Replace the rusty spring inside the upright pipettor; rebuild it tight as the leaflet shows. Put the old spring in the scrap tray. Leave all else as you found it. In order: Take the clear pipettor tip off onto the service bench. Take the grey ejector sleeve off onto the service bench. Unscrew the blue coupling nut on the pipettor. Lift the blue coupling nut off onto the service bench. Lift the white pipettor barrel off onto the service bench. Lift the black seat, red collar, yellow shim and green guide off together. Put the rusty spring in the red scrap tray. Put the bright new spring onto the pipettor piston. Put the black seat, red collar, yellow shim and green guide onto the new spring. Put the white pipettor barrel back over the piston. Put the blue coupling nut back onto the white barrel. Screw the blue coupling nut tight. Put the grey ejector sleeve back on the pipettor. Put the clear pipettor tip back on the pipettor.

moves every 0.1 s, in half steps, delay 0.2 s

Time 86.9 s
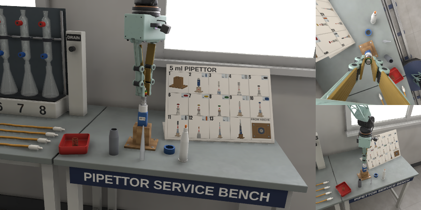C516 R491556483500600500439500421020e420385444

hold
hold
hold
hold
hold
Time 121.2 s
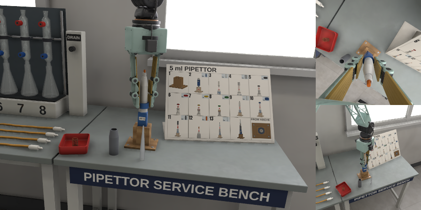C516 R491566482500600500597500524037e425391447

R501502502502580499500
R501502502502580499500
R501502502500580500500
R501500502500572500500
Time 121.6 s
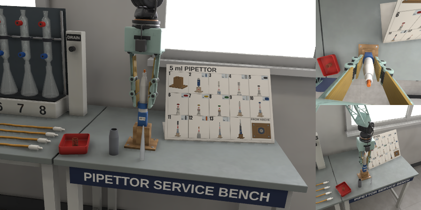C516 R491566482500600500593500463037e425391447

R501500502502542499500
hold
R501500502500502500500
hold
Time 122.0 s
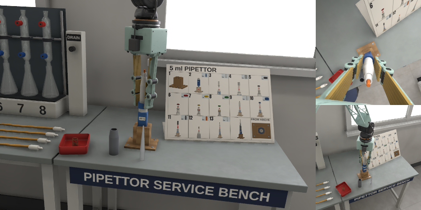C516 R491566482500600500575500434037e425391446

hold
R501500502500498500511
hold
hold
hold
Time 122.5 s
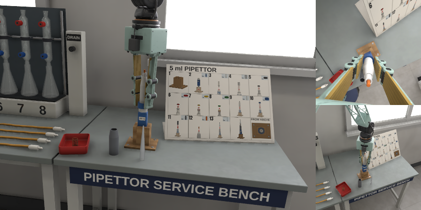C516 R491566482500600500575500433037e425391447

R500500500500492500500
R500500500500462500500
R500500500500432500500
R500500500500420500500
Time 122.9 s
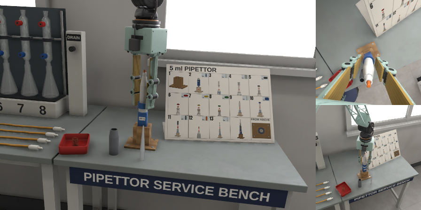C516 R491566483500600500576500435048e425391447

R500500500500420500500
R500500500500420500500
R500500500500420500500
R500500500500420500500
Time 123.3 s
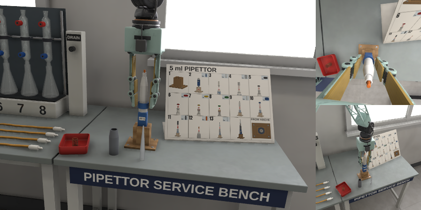C516 R491566483500600500599500486048e425391447

R500500500500420500500
R500500500500420500500
R500500500500420500500
R500500500500420500500
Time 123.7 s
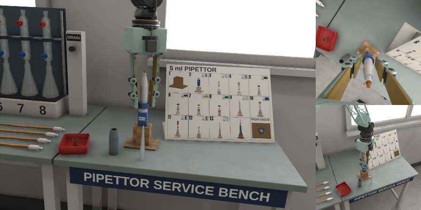C516 R491566483500600500588500547048e425391447

R500500500500420500500
R500500500500420500500
R500500500498420501500
R500500500498422501500
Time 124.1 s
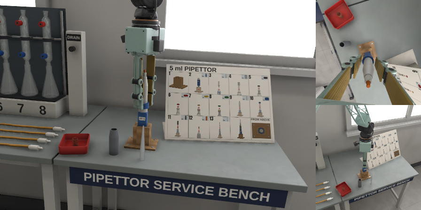C516 R492566483501600500538500593048e425390446

R500502500500420500500
R500500500500420500500
R500500500500420500500
R500500500500420500500
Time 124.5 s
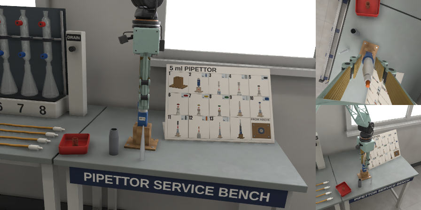C516 R491566483500600500485500599048e425391447

R500500500500420500500
R500500500500420500500
R500500500500420500500
R500500500500420500500
